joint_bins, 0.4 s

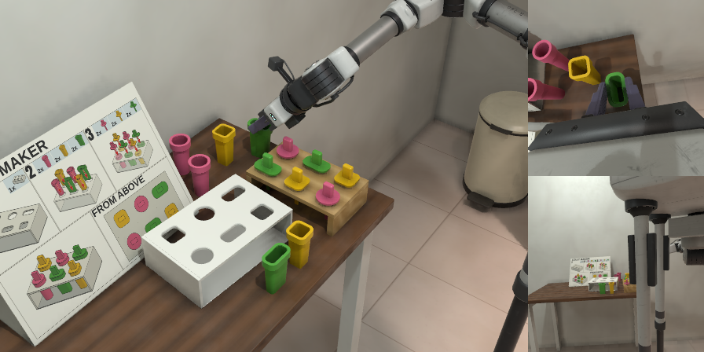R joints -9 97 -104 101 -129 69 89, 635 518 89, 56 37 -74, 56 -83 0, 32. Torso joints 626. Base. Camera -527 980 998, 71 -29 -65, -38 -92 -1

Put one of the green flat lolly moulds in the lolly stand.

129 132 133 129 133 131 125 44 128 128 128 128
